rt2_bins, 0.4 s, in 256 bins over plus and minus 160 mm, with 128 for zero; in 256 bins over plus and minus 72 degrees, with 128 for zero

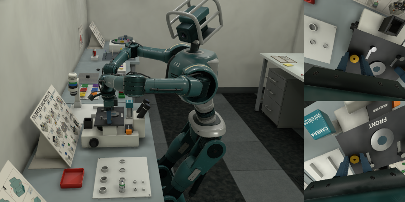R 453 -92 162, 1 1 -100, 15 99 1, 33. L 454 79 162, -1 0 -100, 11 -99 0, 33. Base. Camera 367 1456 847, -8 -92 -39, -100 8 3

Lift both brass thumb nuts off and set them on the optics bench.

0 128 128 127 129 129 46 178 128 128 128 127 128 46 178 128 128 128
